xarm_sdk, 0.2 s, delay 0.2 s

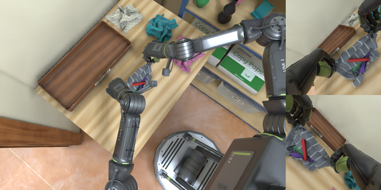R 564 -230 114, 7 1 -100, 98 16 7, 0, tips 15 44 122, 21 56 124, 4 54 123, -13 52 121, -27 54 109. L 579 -38 118, 4 0 -100, -96 26 -4, 0, tips 16 -43 122, 21 -57 125, 4 -54 124, -12 -52 122, -27 -54 109. Base. Camera 375 97 933, 14 -21 -97, -81 -59 1
right.set_servo_cartesian([564.1, -230.4, 113.8, 175.9, -0.1, 99.2])
right.set_gripper_position(0)
right.move_thumb(15.2, 43.6, 121.5)
right.move_index(20.9, 55.9, 124.5)
right.move_middle(4.0, 54.3, 123.4)
right.move_ring(-12.5, 52.0, 121.4)
right.move_little(-27.2, 53.7, 109.2)
left.set_servo_cartesian([578.7, -38.1, 118.0, -177.6, 0.5, -105.3])
left.set_gripper_position(0)
left.move_thumb(15.8, -43.3, 122.3)
left.move_index(21.1, -56.7, 125.1)
left.move_middle(4.2, -54.4, 124.0)
left.move_ring(-12.5, -51.7, 121.8)
left.move_little(-27.4, -53.5, 109.5)
base.move(0.0, 0.0, 0.0)

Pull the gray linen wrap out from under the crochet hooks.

right.set_servo_cartesian([589.6, -228.9, 94.7, 175.5, 0.0, 97.9])
right.move_thumb(16.7, 48.0, 120.1)
right.move_index(20.4, 49.9, 122.3)
right.move_middle(4.0, 54.9, 123.5)
right.move_ring(-12.5, 52.8, 121.4)
right.move_little(-27.2, 53.6, 109.2)
left.set_servo_cartesian([604.4, -36.6, 100.9, -177.4, 0.6, -108.1])
left.move_thumb(16.6, -51.3, 119.3)
left.move_index(20.2, -50.6, 122.6)
left.move_middle(4.3, -53.0, 123.4)
left.move_ring(-12.5, -52.5, 121.8)
base.move(0.0, -0.1, 0.0)
